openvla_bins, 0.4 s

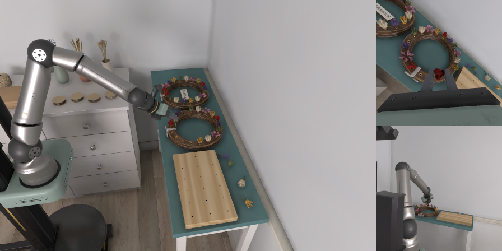R -70 -35 1191, 63 37 69, 70 10 -70, 27. Base. Camera 928, 2 -74 -67

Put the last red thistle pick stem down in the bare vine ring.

120 118 150 189 159 190 54 128 128 128
